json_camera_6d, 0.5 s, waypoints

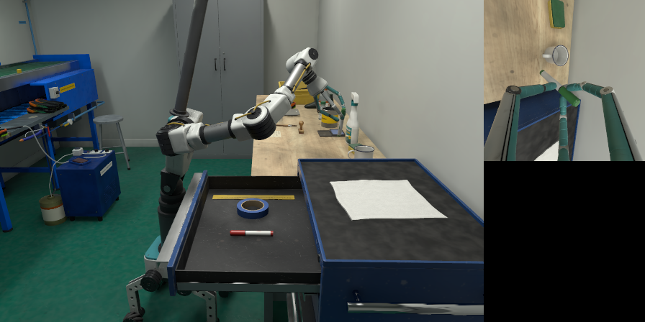R 424 -190 1607, 68 70 22, 63 -40 -66, 22, tips 0 -25 199, 13 4 196, -13 4 196. Base. Camera 646, -2 -94 -35
{"arm": {"position": [0.424, -0.190, 1.607], "rotation": [0.376, -0.590, 0.714, 0.632, -0.400, -0.664], "gripper": 0.022, "thumb": [0.000, -0.025, 0.199], "index": [0.013, 0.004, 0.196], "middle": [-0.013, 0.004, 0.196]}, "base": [0.000, 0.000, 0.000]}

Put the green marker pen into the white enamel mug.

{"arm": {"position": [0.424, -0.189, 1.604], "rotation": [0.375, -0.594, 0.712, 0.632, -0.398, -0.665], "gripper": 0.007, "thumb": [0.000, -0.026, 0.199], "index": [0.001, 0.003, 0.192], "middle": [-0.002, 0.002, 0.192]}, "base": [-0.001, 0.005, 0.022]}
